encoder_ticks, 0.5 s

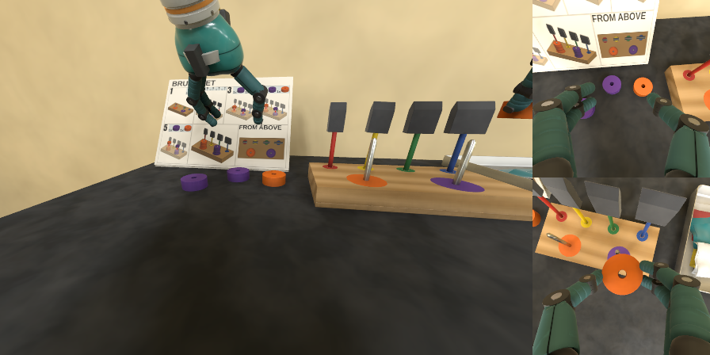R joints 94 118 -62 134 94 -61 127, 438 -351 175, 46 7 -88, 16 -99 1, 48, tips 0 -32 145, 12 33 147, -12 32 146. L joints 143 57 -113 123 -118 54 3, 546 60 154, 64 -15 -75, -26 -97 -3, 72, tips 0 45 145, 12 -44 147, -12 -44 147. Torso joints 410. Base. Head 0 20. Camera 193 0 159, 94 0 -34, 0 -100 0
3116,3388,1341,3570,3123,1351,3491,48,0,-32,145,12,33,147,-12,32,146,3673,2699,759,3445,704,2667,2087,72,0,45,145,12,-44,147,-12,-44,147,410,0,0,2048,2048,2276

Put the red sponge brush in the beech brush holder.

3134,3229,1377,3590,3058,1287,3587,33,0,-15,141,12,18,144,-12,18,143,3634,2786,689,3389,836,2567,1852,73,0,45,145,12,-44,147,-12,-44,147,409,0,0,2048,2048,2276
